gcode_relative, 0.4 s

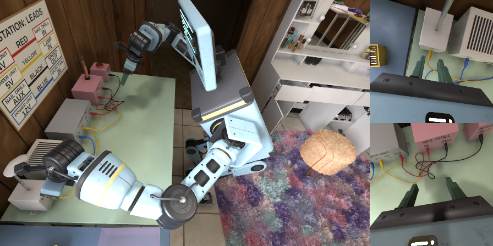R 570 -107 173, 40 0 -92, 2 -100 1, 70. L 678 432 99, 42 0 -91, 1 -100 0, 31. Base. Camera 349 698 729, -10 -69 -72, -99 1 14

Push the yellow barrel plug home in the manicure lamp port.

T2 G91 G1 X3.1 Y3.8 Z-12.1
